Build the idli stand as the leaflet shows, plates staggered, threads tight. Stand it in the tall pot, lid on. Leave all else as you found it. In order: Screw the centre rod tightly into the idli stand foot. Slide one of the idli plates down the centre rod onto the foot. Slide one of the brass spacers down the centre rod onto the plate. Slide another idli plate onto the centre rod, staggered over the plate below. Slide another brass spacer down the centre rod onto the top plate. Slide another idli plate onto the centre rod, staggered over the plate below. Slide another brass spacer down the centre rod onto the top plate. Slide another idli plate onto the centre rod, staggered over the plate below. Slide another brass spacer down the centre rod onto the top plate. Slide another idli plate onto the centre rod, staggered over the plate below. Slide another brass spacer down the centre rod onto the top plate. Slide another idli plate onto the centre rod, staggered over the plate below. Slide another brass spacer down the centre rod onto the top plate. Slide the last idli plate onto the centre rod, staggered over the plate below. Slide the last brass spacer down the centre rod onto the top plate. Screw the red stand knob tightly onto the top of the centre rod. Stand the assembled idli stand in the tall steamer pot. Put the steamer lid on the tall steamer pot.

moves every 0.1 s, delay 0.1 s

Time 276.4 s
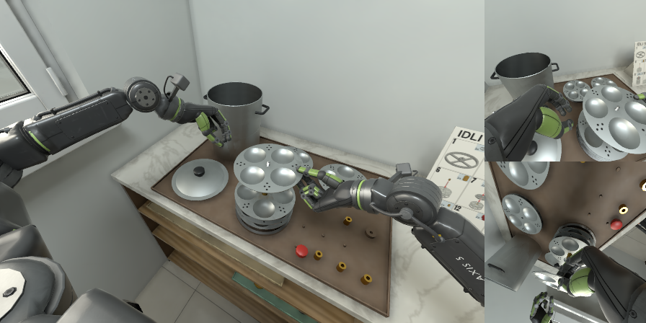C543 R537593338429493570493600503000t515540624i524550624m506552624r490543556l478542550e612595244 L485586364553581475457500410012t515467624i524440625m506440625r490460566l478461559e391560305

R500540498490500490500
R500536499488500487500
R500526499487500486500
R501515499489500489500
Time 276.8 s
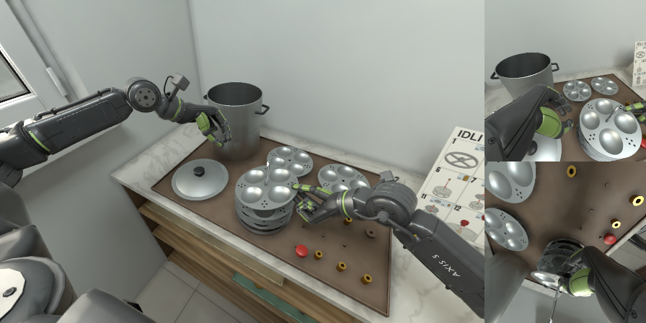C543 R536610338429514570508599488000t515540624i524550624m506551624r490543556l478542550e609596247 L485586364553581475457500410012t515467624i524440625m506440625r490460566l478461559e391560305

R501509499492500493500t505528487i495488494m499488493
R500504499496500496500t501510497i498495498m500496498
Rt500498500i501499499m500501500
Rt500496500i503500499m500503500
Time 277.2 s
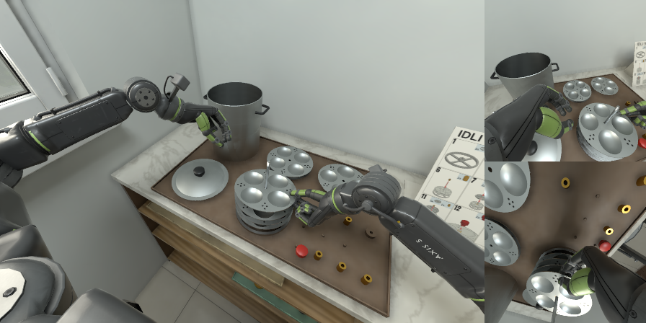C543 R537615338432530567519595476000t516540624i522553625m506551625r490543556l478542550e607593253 L485587364553581475457500410012t515467624i524440625m506440625r490460566l478461559e391560305

Rt500495500i501503499m500505499
Rt500493500i500508500m500508500r500500503l500498504
Ri499508501m500509501r500499504l500499503
Rt499498500m500508501r500498507l501498505
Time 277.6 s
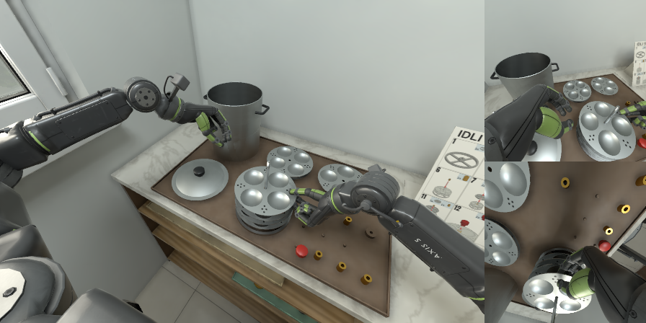C543 R536616338432531567520595476007t516534624i525556624m506557624r490543557l478541551e607593253 L485586364553581475457500410012t515467624i524440625m506440625r490460566l478461559e391560305

Rr500499504
Rm500503500r500501503l500500502
Rr500500502l500500502
Rr500500502l501499502
